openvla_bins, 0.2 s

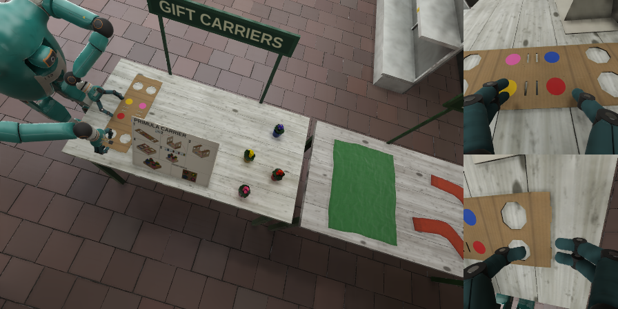R -656 -62 1219, -6 18 98, -29 94 -19, 40, tips 0 -29 130, 12 28 131, -12 28 131. L -666 -279 1315, 63 46 62, -35 89 -31, 101, tips 0 59 145, 12 -58 147, -12 -59 146. Base. Camera 1240, 12 -37 -92

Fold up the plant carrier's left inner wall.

128 133 143 130 127 130 82 128 128 128 128 128 128 128 128 128 128 128 128 128 128 128 205 128 128 128 128 128 128 128 128 128 128 128 128
